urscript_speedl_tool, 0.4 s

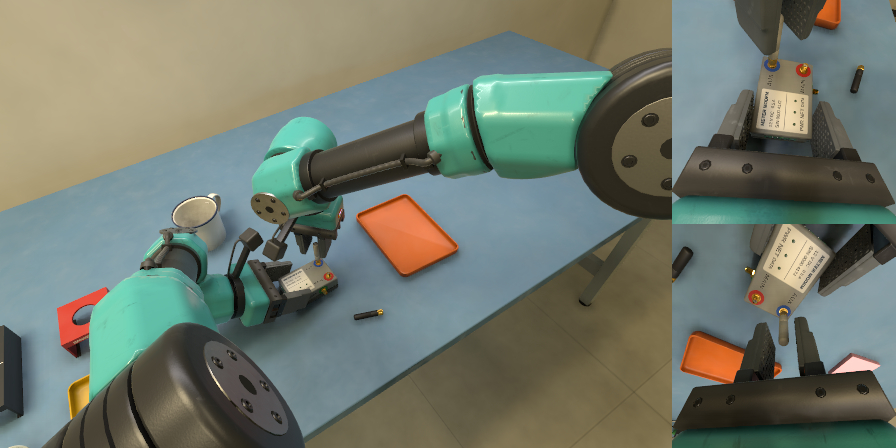R -67 516 443, 0 100 0, -96 0 29, 24. L -111 565 394, 76 45 47, 53 1 -85, 60. Camera 599, -4 73 69, 100 6 0

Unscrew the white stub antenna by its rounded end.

speedl(in_tool([0.001, 0.000, 0.007, 0.00, 0.00, 0.00]), a=5) # right
rq_move(255) # right
speedl(in_tool([0.000, 0.000, 0.000, 0.00, 0.00, 0.00]), a=5) # left
rq_move(120) # left
